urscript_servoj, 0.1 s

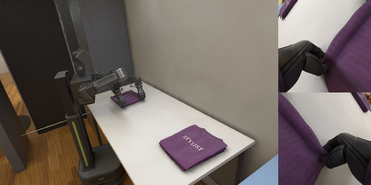R joints 108 -1 -125 116 -92 78 -6, 355 -6 16, -9 16 -98, 49 -86 -18, 5, tips 14 33 103, 18 51 105, 3 51 105, -11 48 103, -23 48 92. L joints 78 28 -91 78 97 -60 -39, 549 60 16, -1 19 -98, -10 98 19, 5, tips 14 -34 103, 17 -52 105, 4 -52 105, -10 -50 103, -23 -49 92. Torso joints 652. Base. Camera 254 -1509 804, 16 90 -41, 96 -23 -12
servoj([1.8780, -0.0219, -2.1752, 2.0305, -1.6027, 1.3585, -0.1130]) # right
rq_move(238) # right
set_thumb([0.014, 0.033, 0.103]) # right
set_index([0.018, 0.051, 0.105]) # right
set_middle([0.003, 0.051, 0.105]) # right
set_ring([-0.011, 0.048, 0.103]) # right
set_little([-0.023, 0.048, 0.092]) # right
servoj([1.3665, 0.4897, -1.5829, 1.3678, 1.6902, -1.0523, -0.6731]) # left
rq_move(239) # left
set_thumb([0.014, -0.034, 0.103]) # left
set_index([0.017, -0.052, 0.105]) # left
set_middle([0.004, -0.052, 0.105]) # left
set_ring([-0.010, -0.050, 0.103]) # left
set_little([-0.023, -0.049, 0.092]) # left
set_torso([0.652])
set_base([0.000, 0.000, 0.0000])

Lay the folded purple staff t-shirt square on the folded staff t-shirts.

servoj([1.8831, -0.0297, -2.1695, 2.0273, -1.5935, 1.3680, -0.1123]) # right
rq_move(255) # right
set_thumb([0.016, 0.053, 0.094]) # right
set_index([0.017, 0.038, 0.100]) # right
set_middle([0.003, 0.045, 0.103]) # right
set_ring([-0.011, 0.046, 0.102]) # right
servoj([1.3665, 0.4988, -1.5779, 1.3726, 1.6969, -1.0554, -0.6784]) # left
rq_move(255) # left
set_thumb([0.015, -0.053, 0.094]) # left
set_index([0.017, -0.039, 0.101]) # left
set_middle([0.004, -0.047, 0.103]) # left
set_ring([-0.010, -0.047, 0.102]) # left
set_base([0.000, 0.000, 0.0004])
